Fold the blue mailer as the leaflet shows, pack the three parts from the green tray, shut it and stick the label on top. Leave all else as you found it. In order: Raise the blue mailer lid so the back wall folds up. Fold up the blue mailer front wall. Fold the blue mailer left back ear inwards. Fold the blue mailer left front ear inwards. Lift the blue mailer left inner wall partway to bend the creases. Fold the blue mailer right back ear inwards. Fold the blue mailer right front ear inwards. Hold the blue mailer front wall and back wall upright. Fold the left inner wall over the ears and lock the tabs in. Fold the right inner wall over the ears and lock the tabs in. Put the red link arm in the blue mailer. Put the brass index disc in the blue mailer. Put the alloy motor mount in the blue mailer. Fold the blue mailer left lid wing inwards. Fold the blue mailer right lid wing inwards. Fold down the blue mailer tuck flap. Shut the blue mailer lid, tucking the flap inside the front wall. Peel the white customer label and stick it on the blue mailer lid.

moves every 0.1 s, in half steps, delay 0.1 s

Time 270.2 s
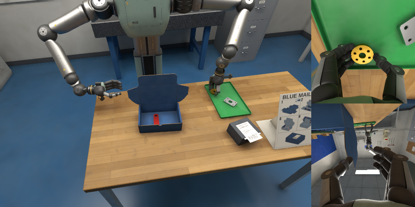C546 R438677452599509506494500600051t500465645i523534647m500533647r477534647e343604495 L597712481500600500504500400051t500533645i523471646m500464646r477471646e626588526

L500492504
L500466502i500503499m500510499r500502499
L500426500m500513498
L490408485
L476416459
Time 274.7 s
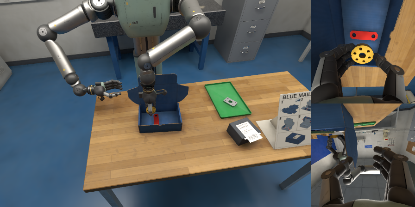C546 R438677452599509506494500600051t500465645i523534647m500533647r477534647e343603496 L485688419500600500505500400051t500533645i523472645m500464647r477472646e546583446

L494566501
L502570502e481556506
L504566502
L502556502
L500542502t500493499i500503500m500509499r500500501
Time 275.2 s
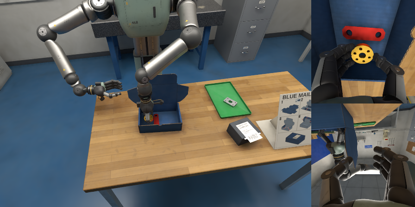C546 R438677452599509506494500600051t500465645i523534647m500533647r477534647e343603495 L482706419500600500505500400051t500533645i523472645m500464647r477472646e539596447

L502520502t500497500i500501500m500503500r500500501
Lt500501500i500499500m500499500r500500499
Lr500499499
Lt500501500i500499500m500499500
L502498502i500499500m500499500r500498500
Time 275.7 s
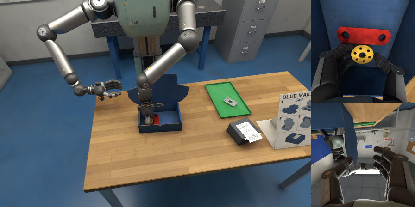C546 R438677452599509506494500600051t500465645i523534647m500533647r477534647e343603496 L482712418500600500505500400054t500535645i523471646m500463647r477472646e537600448

Lt500503500i500497500m500497500r500496501
Lt500507500i500492501m500494500r500491501
Li500491501r500491501
Lm500497500
Li500496500m500500499r500496500
Lm500502500
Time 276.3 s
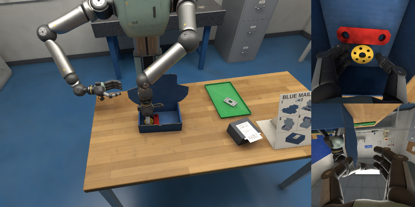C546 R438677452599509506494500600051t500465645i523534647m500533647r477534647e343603495 L482712418500600500505500400066t500541645i523462646m500457647r477462647e537600448

Lm500502500
Li500499500m500502500
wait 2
L502474502
L502446504
L502420504
